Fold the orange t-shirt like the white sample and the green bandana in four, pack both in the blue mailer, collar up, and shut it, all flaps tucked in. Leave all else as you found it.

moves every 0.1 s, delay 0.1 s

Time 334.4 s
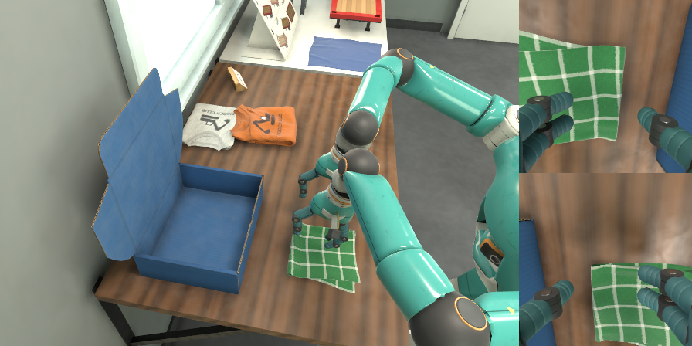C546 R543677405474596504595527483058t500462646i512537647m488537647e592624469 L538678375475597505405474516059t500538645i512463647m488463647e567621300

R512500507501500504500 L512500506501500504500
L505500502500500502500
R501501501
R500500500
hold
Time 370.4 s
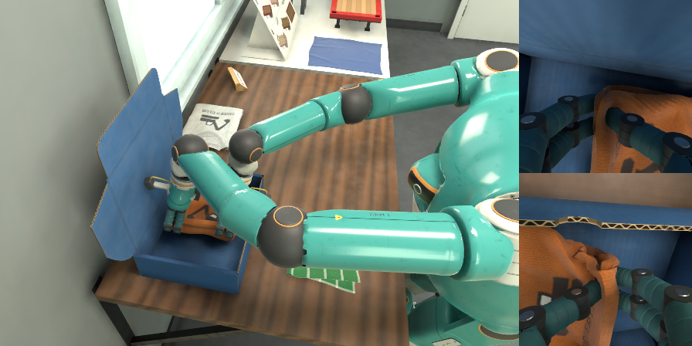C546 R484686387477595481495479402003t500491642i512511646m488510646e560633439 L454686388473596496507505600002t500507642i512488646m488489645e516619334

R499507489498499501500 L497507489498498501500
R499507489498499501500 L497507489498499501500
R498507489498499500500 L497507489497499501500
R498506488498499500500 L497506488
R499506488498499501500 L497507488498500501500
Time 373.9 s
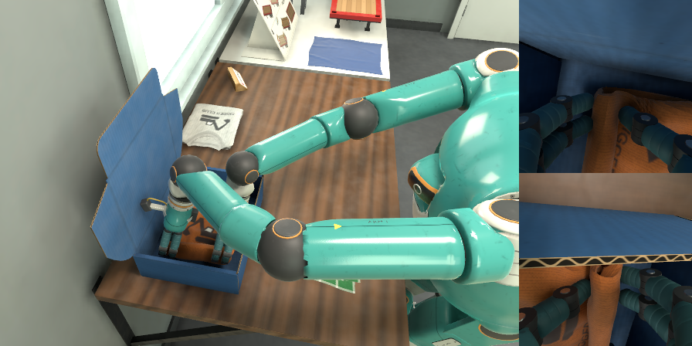C546 R482694376476593473498472404023t500479646i512519646m488519647e562635427 L452694378471595488504514599023t500521646i512482647m488481647e516622330

R500501502i500502500m500502500
hold
R500497500 L500497499
R500492499t500498500i500501500m500501500 L501493498t500501500i500499500m500499500
R501486497 L501486497
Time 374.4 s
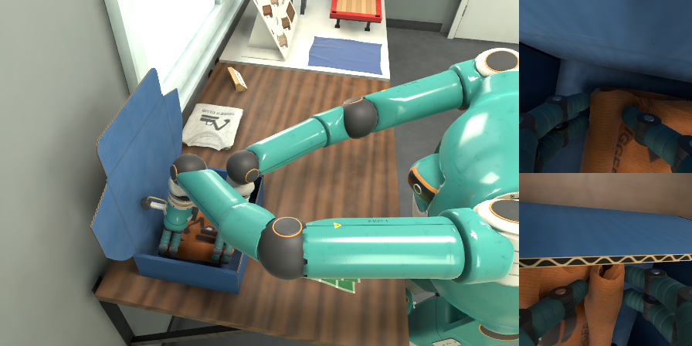C546 R483693376476593473498472404030t500476645i512522646m488522647e562635428 L452693378471595488504514599028t500523646i512478647m488478647e516622331

R501481495t500499500 L501481496t500501500i500498500m500499500
R501478494t500501500 L501477495
R502477494t500501500i500501500m500501500 L501477493t500501500m500499500
R501477495 L501478494i500499500m500499500
R501478496502500500500t500499500i500502500m500502500e497484498 L501478496500499499500t500502500i500498500m500498500
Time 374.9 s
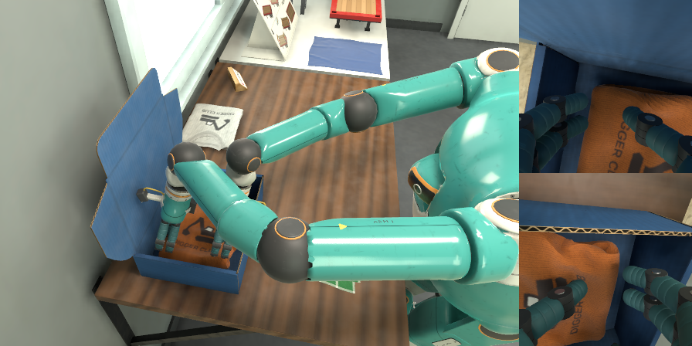C546 R483681374476593473498472404032t500475645i512524647m488524647e560630429 L452681375471595488504514599031t500525646i512476647m488476647e516615325

R502479499505499500500 L501479499502498499500
R502479502508498500500t500497500i500502500m500502500 L502479501504497499500t500502500m500498500
R502479506509497500500t500498500m500502500 L502480504504497498500t500502500i500498500m500498500
R503480509510497500500t500498500i500502500m500502500 L502481506504497498500
R504481513510498500500m500502500 L503481509505497498500t500502500i500498500m500498500
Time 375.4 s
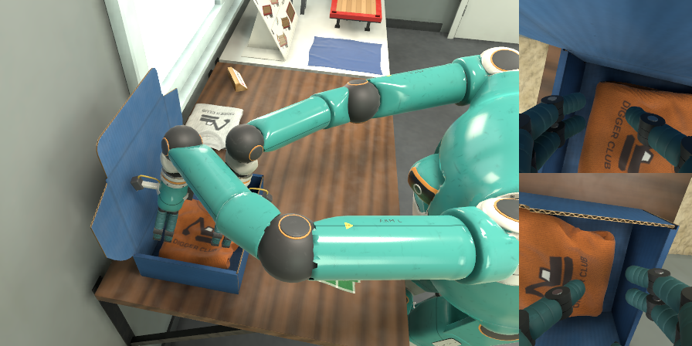C546 R484671375477596484501484401036t500473645i512526647m488526647e559622426 L453671376474596492500508600036t500527646i512474647m488474647e516611324

R504481515510498500500t500498500i500502500 L503481510505497498500
R504485515508498500500t500499500 L503486509503497499500
R503490511506498500500 L502490508502498499500
R502495506 L501495505
hold
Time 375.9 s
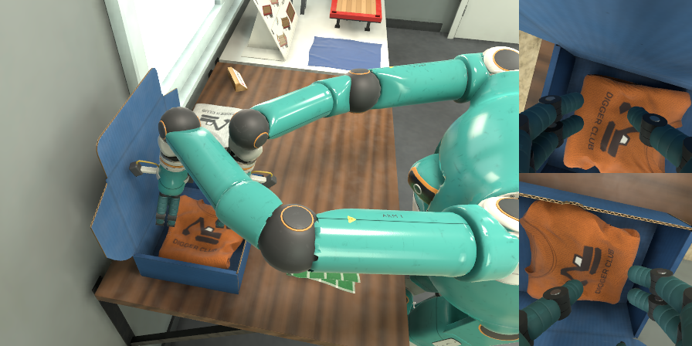C546 R486663382477597497505498400040t500471645i512528647m488528647e559616428 L455663381476597497495502600039t500529646i512473647m488473647e516607325

R500500500500500500500
hold
L500500500
R500500501501499500500 L500500500501499500500
R500500503501497500500t500499500m500501500 L500500500502497500500t500501500i500499500m500499500
R500500505502495500500 L501500500503495500500
R501500508504493499500i500501500 L502500500504493499500t500501500
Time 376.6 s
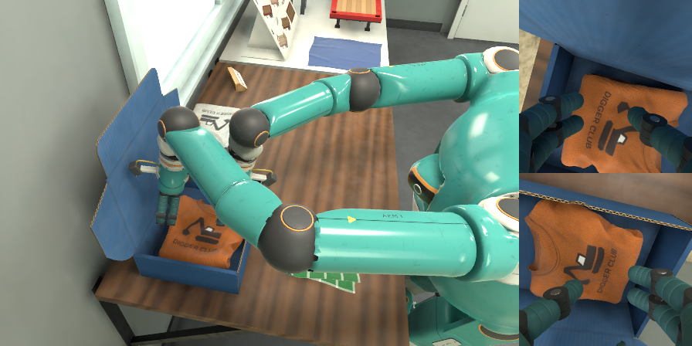C546 R486663383477597498507500400040t500471645i512528647m488528647e559616429 L455663381477597498493500600039t500529646i512472647m488472647e516607325

R501500511506491499500m500501500 L503499500505490499500i500499500m500499500
R501500513506489499500t500499500 L504499499506489499500t500501500i500499500
R501499513506488499500i500501500 L505499500507488499500
R501499513507488498500t500499500i500501500m500501500 L505500500507488498500t500501500i500499500m500499500
R501500513507488498500t500499500 L506500500506488498500
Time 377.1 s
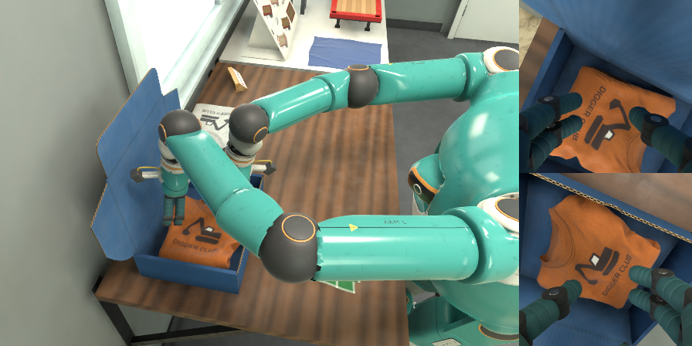C546 R487663389478597503525509403042t500470645i512529647m488529647e558616432 L457663381478597503475491596042t500530646i512471647m488471647e516608321

R501500514506488499500t500499500i500501500m500502500 L506500500506488499500t500501500i500498500m500498500
R501500514506488499500i500501500 L506499502507488499500
R501500515507488499500t500499500i500502500 L506499501507488498500t500502500
R501500514507488499500i500501500 L507500501506488498500
R501500514506488499500t500499500i500501500 L508501502506488499500
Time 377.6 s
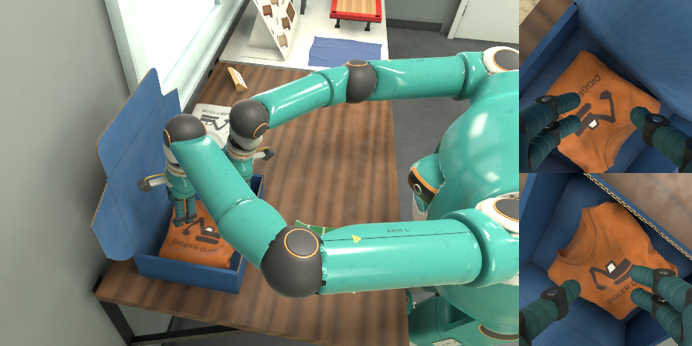C546 R487662396479597511546520413044t500469645i512530647m488531647e558615436 L460662381479597510454481587045t500531646i512469647m488470647e517609316

R501500515504487499500 L508500502505487499500
R501500516503487499500t500499500i500501500m500501500 L509500502503487499500i500499500m500499500
R501500515502487498500 L510500504502487499500
R500500515502486498500t500499500i500501500e501497517 L510500505501487498500t500501500
R500500516502486499500 L510500505502486498500
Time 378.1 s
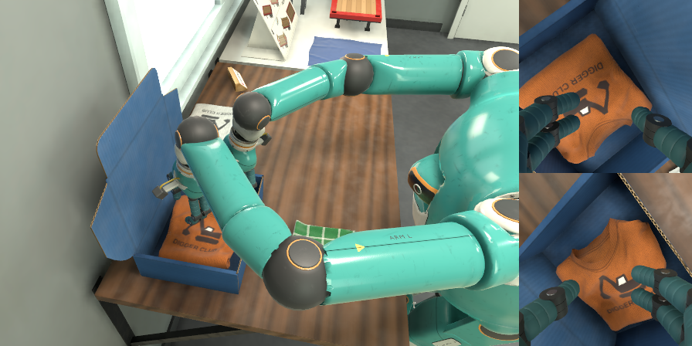C546 R488662404478597513566525429046t500468645i512531647m488531647e558616444 L465663383477597513434475571047t500532646i512469647m488469647e518609313

R500499516501487499500t500499500i500501500m500501500 L512500507502486499500i500499500m500499500
R500500516501487498500 L513500507502487499500
R500500516502486499500t500499500 L513500508502487498500t500501500
R500500516502486499500 L513500508502486498500e500495505
R500500516502487499500 L514500509501487499500
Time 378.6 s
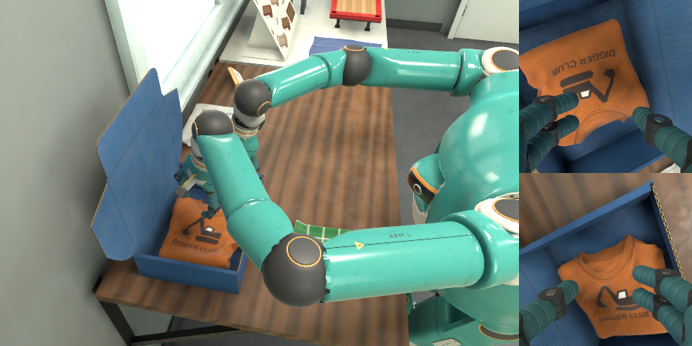C546 R488662413477597510582525449048t500467645i512532647m488532647e559615453 L471663386477597510418475551048t500533646i512468647m488468647e517608314

R500500515501488499500 L513500508501488499500
R500502513501490498500i500501500m500501500 L512502506501489498500i500499500m500499500
R499499509501492499500 L508500505501492499500
R500499506501495500500 L506499504501495500500
R501500503
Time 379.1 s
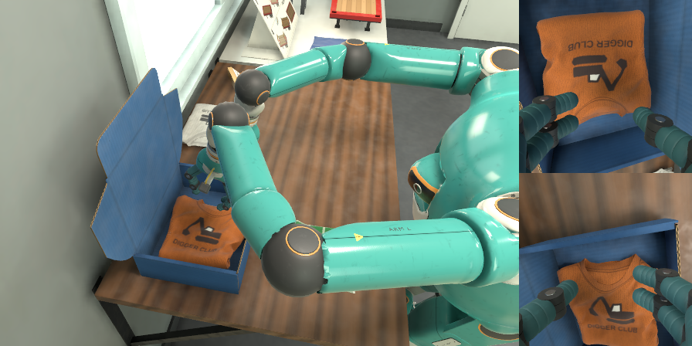C546 R488662420477597508592524468049t500466645i512533647m488533647e560615460 L477663390477597507408476532049t500534646i512467647m488468647e517607317

hold
hold
R503500500500500499500 L504500500500500499500
R509500499t500501500i500499500m500499500 L509501500t500499500i500501500m500502500
R517501498499500498500t500504499i500497499m500496499 L516501499499501498500m500501500
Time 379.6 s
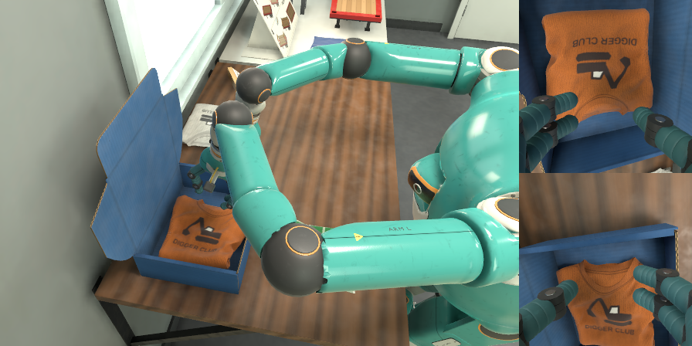C546 R489662421478597508592524470049t500466645i512533647m488533647e561615461 L479663391477597508408476530049t500534646i512467647m488467647e517607317

R523502498499501497500t500502500i500498500m500498500 L523501499499501497500
R527502497499501497500t500506499i500495499m500495499 L527502499499501497500t500495499i500504499m500504499
R528503498499501497500t500501500i500498500m500499500 L528503499499501497500t500497500i500503500m500503500
R529504498499501496500t500505499i500496499m500496499 L528504500499501496500t500493499i500506499m500506499
R528504499498502496500t500500501i500499501m500499501 L528505501499501496500t500499500i500502500m500502500
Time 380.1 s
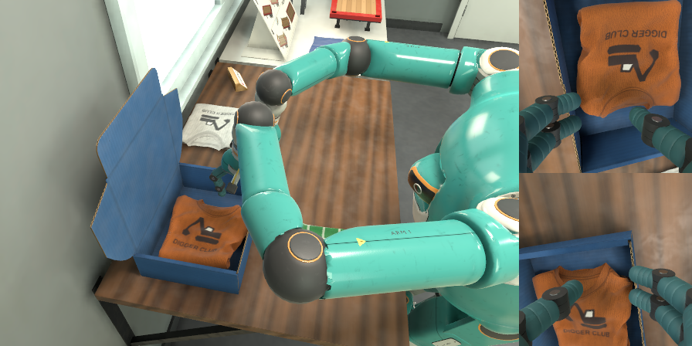C546 R502663420482598506593519468041t500471645i512529646m488529646e563618468 L492664390482598506407481532042t500530645i512470647m488471647e518607315

R528505500498502496500t500504500i500497500m500497500 L528505502498501496500t500495499i500504499m500504499
R527505500499501496500t500500501i500499501m500499501 L527505502498501496500t500500501i500500501m500500501
R527506500499501495500t500504499i500497499m500497499 L527506503499502496500i500501500m500500501
R527507500498501495500t500499500i500501500m500499500 L527507503499501495500t500501500i500499500m500499500
R527509502498501495500t500500501i500499500 L526508504498501495500t500499500i500501500m500501500
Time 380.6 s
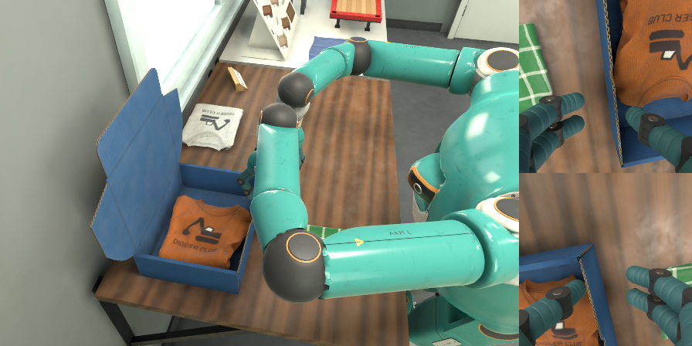C546 R518666419489599504593512465034t500474645i512526646m488526646e566622475 L507667391489599504407488535037t500527646i512473647m488473647e517608315

R526509504498500495500t500499501i500501501e507504514 L526510505498501495500i500499500
R526511504498500495500t500505499i500497499m500497499e507497515 L526512506498501495500t500494499i500504500m500505499e498504510
R526512504499501495500t500502500i500497500m500497500e508497515 L525513506498501496500t500498500i500503500m500503500
R525513505499501495500t500505499m500497500e509503514 L525513506498501496500t500495499i500504499m500504499
R525515507498501495500t500510497i500493498m500493498 L525515506498501495500t500490497i500508498m500508498
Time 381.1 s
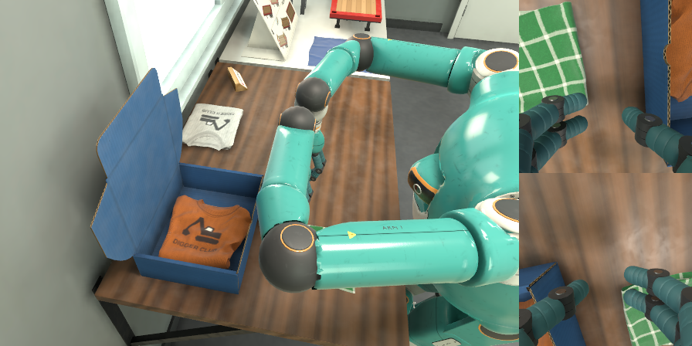C546 R534673421498600501593502464030t500476645i512524646m488523646e572624484 L523674395498600500407498537030t500523645i512476646m488477646e516612321

R524515507498501495500t500501500i500499500m500499500 L524515507499501495500t500498500i500501500m500501500
R521514506498501496500t500505499i500496499m500496499 L521514507499501496500t500496499i500504499m500504499
R516511504499501497500t500495502i500501502m500502502 L516511505499500497500t500505502i500498501m500497501
R510507503499500498500i500501501 L510507503499500498500
Rm500502501 L504503502
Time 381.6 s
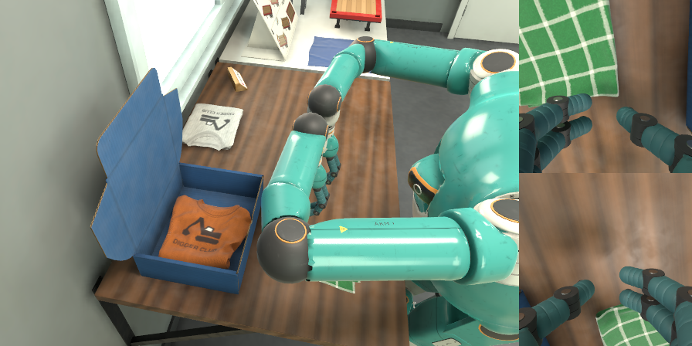C546 R543679424504600498592496462024t500480645i512521646m488521646e576629490 L532680398504600498407505538023t500520645i512479646m488480646e516616326

R501501501
Lt500501500
L500500500
hold
B500501503
B500502507
B500503509
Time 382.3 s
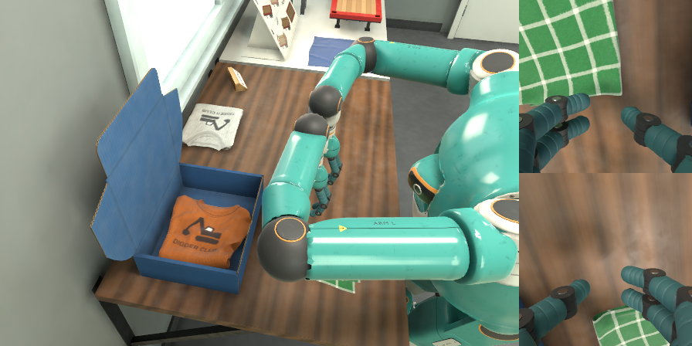C546 R544680424505600498593495463027t500477645i512522647m488522647e576629490 L533680398505600498407505537028t500523645i512478646m488478646e516616327

hold
hold
hold
hold
hold
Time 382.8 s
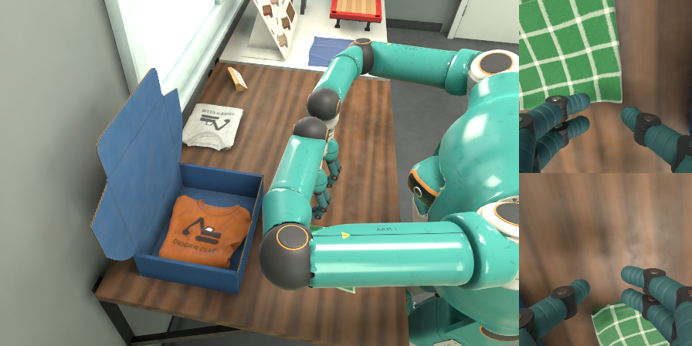C546 R543680422505600498593495464027t500477645i512522647m488522647e574629488 L532680395505600498407505536028t500523645i512478646m488478646e516616324

hold
hold
hold
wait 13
B500500503
B500499515
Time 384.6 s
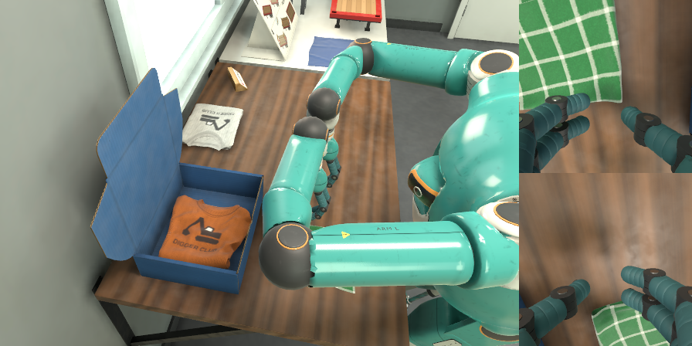C546 R543680422505600498593495464027t500477645i512522647m488522647e574629488 L532680395505600498407505536028t500523645i512478646m488478646e516616324

B501498532
B501498549
B501498559
B501498561
B501497555
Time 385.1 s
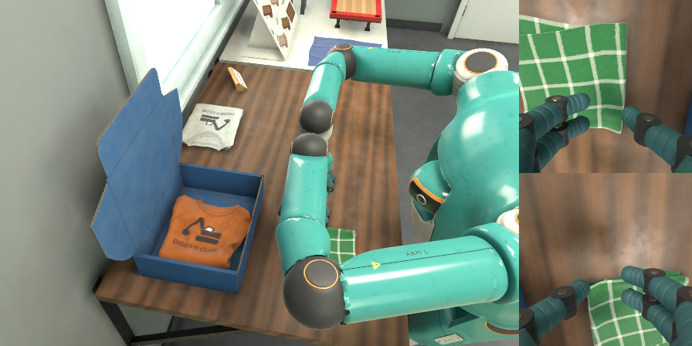C546 R537680409505600499598495479027t500477645i512522647m488522647e560629481 L531680381505600499402505521028t500523645i512478646m488478646e524616310

B501498544
B500499527
hold
hold
hold
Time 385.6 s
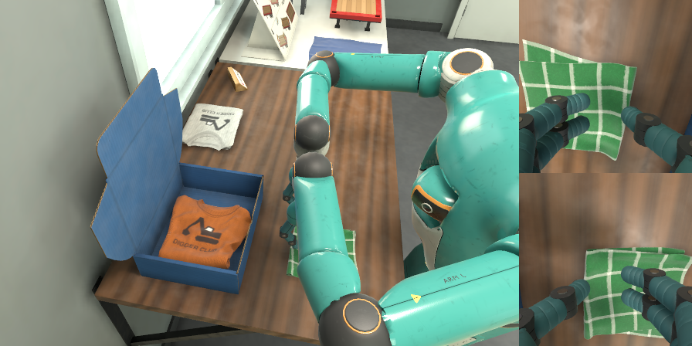C546 R534680398505600499599495490027t500477645i512522647m488522647e547629471 L532680370505600500401505510028t500523645i512478646m488478646e535616297

hold
hold
hold
R499502499 L498502499
R497505498500501500500 L495505499500501500500
R495508497500502499500 L493508498500502499500
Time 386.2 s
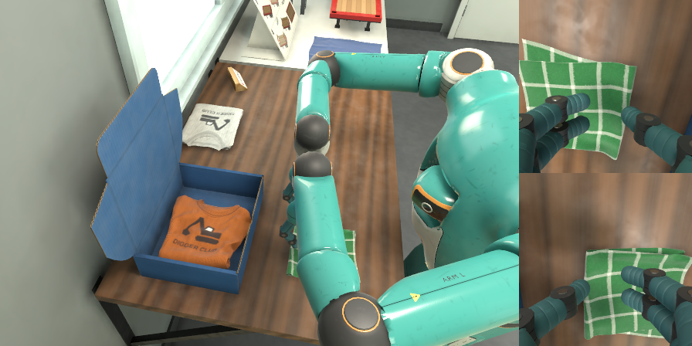C546 R534680399505600499599495490027t500477645i512522647m488522647e547629471 L531680370505600499401505510028t500523645i512478646m488478646e535617297

R494510496500503499500t500499500 L491510497500502499500
R495512496500503499500 L491512497500503499500
R495513496 L492513498500503499500
R496513497500502499500 L494513498500503499500
R497513498500503499500 L496513498
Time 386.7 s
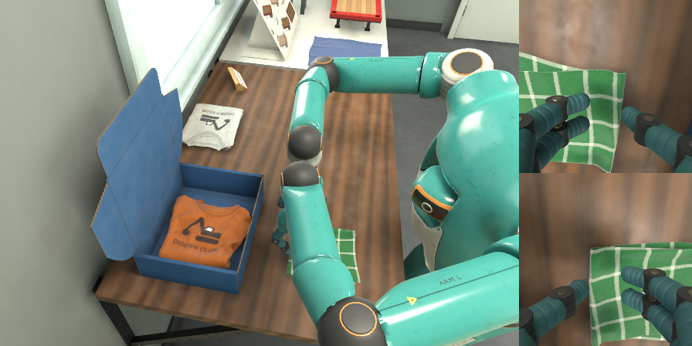C546 R531686397507600499599493486028t500476645i512522647m488522647e547633469 L527686369507600499401507515028t500523645i512478646m488478646e535620297

R498513499500503500500 L498513499500502500500
R499513499500502500500 L499513500500502500500
R501513500 L500513500
R501514500 L501514500
R501514500 L501514500
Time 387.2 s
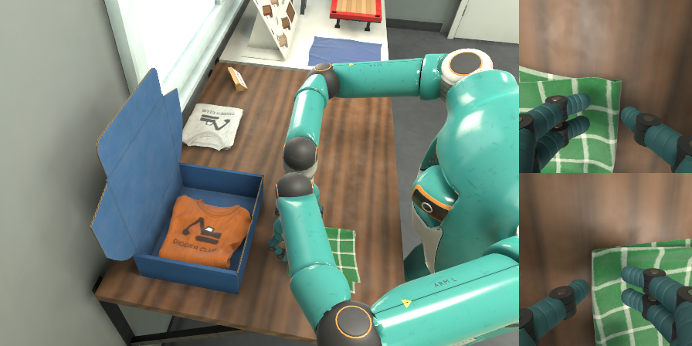C546 R531693396508600499598492482028t500476645i512522647m488522647e548636468 L526693368508600499402508518028t500523645i512478646m488478646e535624298

R502514500 L501513499
R502510499 L502510499
R501507499 L502507500
R501504500
L500502500t500501500
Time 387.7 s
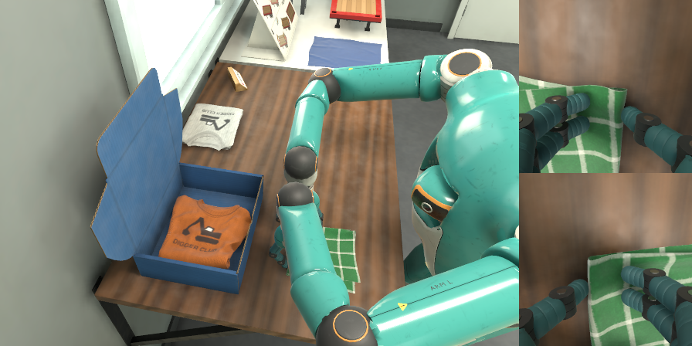C546 R531699396507600499598492482028t500477645i512522647m488522647e549640468 L527699368508600499402508518027t500523645i512478646m488478646e536627298

hold
hold
R500502501500500499500 L499502500500500499500
R499502501500500498500t500508498i500494498m500493498 L498502501500500498500t500492498i500506499m500506499
R498502501500500497500t500519493i500485495m500484495 L498502501t500481493i500515495m500515495
R498502501t500530486i500476491m500476491 L498502501499500498500t500471486i500524491m500524491
